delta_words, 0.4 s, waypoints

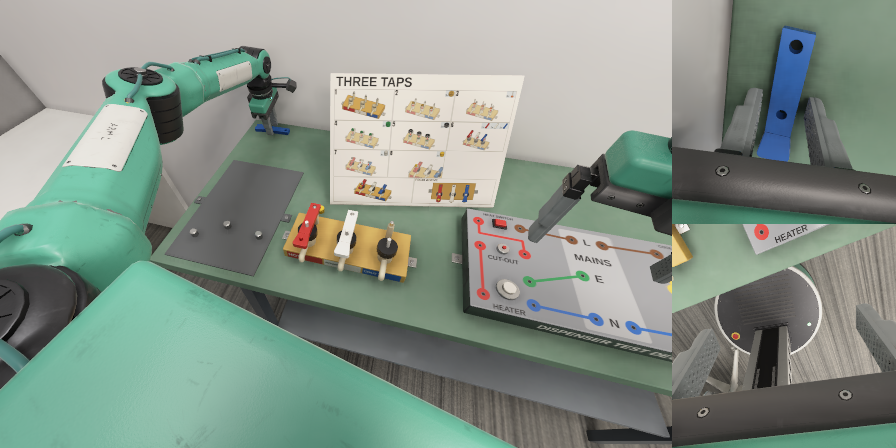R 286 258 166, 0 100 0, 90 0 -43, 110. L -210 531 814, 4 99 13, -21 14 -97, 35. Base. Head 25 52. Camera 546, 0 79 61, 100 0 0

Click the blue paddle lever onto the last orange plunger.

R right 0 tipaway 0 L down 4 tipaway 0 B500500500 E498499
